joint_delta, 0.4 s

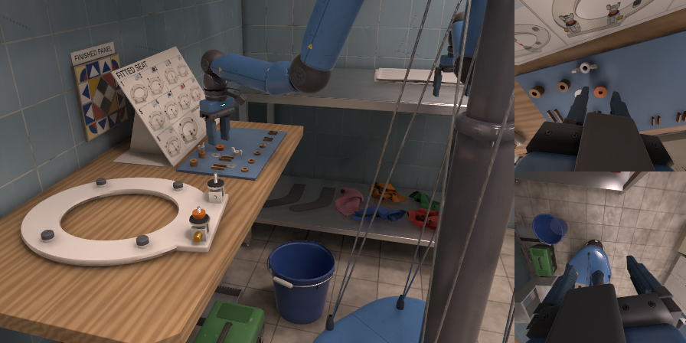R joints 50 -8 118 0 -110 -15, 270 -442 112, 0 0 -100, -57 -82 0, 94. L joints 16 15 79 0 -94 -1, 513 336 46, 0 0 -100, 25 -97 0, 42. Torso joints 831. Base. Camera -577 928 509, 75 -50 -42, -56 -83 -2

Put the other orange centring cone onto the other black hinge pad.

L497498466498540498500 B500500500
